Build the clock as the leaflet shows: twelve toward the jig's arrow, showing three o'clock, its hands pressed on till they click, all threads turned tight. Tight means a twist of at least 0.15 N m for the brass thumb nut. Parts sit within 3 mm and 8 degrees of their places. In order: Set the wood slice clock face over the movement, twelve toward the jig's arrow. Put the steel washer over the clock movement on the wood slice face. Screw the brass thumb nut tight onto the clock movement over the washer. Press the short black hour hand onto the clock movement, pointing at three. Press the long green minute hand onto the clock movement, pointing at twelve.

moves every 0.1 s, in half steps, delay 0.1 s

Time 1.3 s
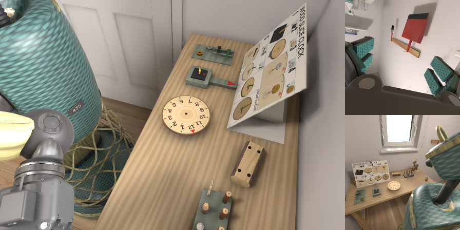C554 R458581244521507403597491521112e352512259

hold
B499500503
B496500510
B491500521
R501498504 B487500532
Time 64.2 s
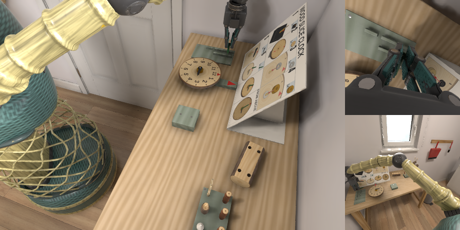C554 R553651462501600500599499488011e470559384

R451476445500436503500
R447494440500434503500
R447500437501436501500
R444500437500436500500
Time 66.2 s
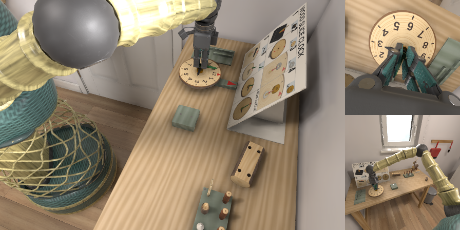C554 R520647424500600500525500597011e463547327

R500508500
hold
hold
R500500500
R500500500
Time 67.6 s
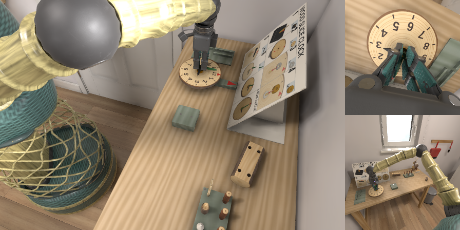C554 R520649424500600500525500597011e464547327

R500524500
R501502501
hold
R500502500
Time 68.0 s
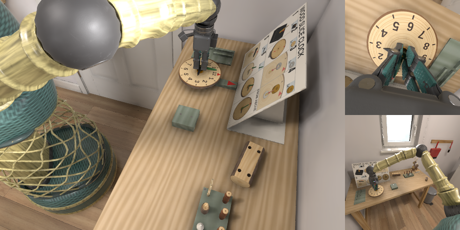C554 R520649424500600500525500597011e464547327

hold
hold
hold
R500502500500500500517
hold
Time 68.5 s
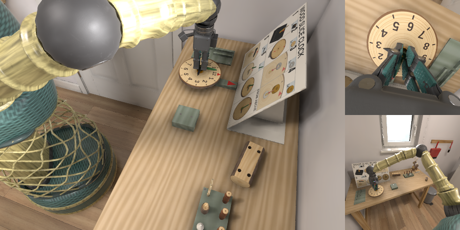C554 R520649424500600500525500597011e464547327

hold
hold
R499490501
R499464501
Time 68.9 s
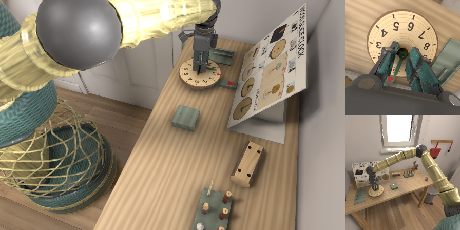C554 R520649424500600500525500597028e464548327

R494440503497500494540
R479428506494500481540
R463430513491500470540
R457438516488498464540
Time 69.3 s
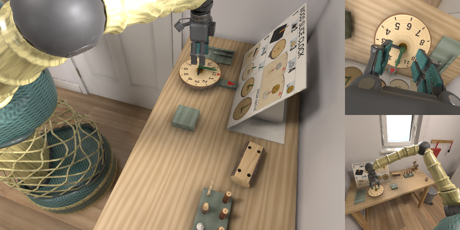C554 R517637424509600497525500597066e459541327

R457448516487500463540
R458454514487500463500
R460454513488500467500
R469462510491500473500
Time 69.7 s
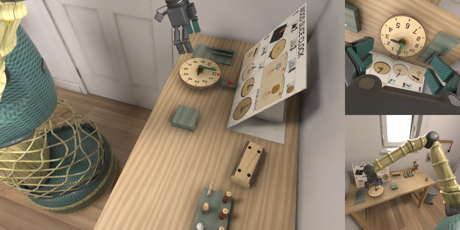C554 R508626427536593489525502597112e445523333

R480476508494500481500
R491490505
R499498501499500499500
R501500499
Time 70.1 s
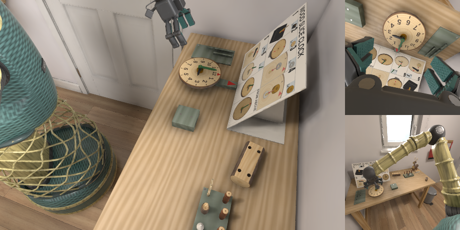C554 R504621429546588486525503597112e437515338

hold
hold
hold
hold
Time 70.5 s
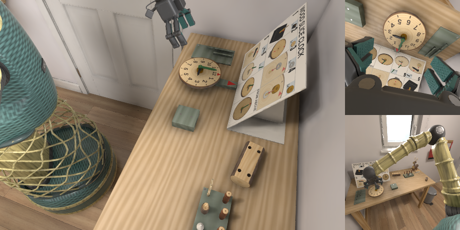C554 R504621429546588485525503597112e437515338

hold
hold
hold
hold
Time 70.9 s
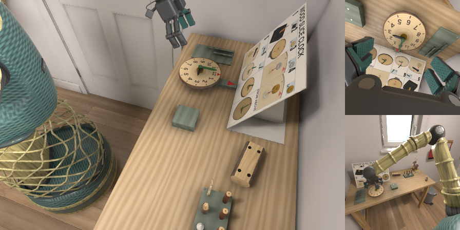C554 R504621429546588485525503597112e437515338

done
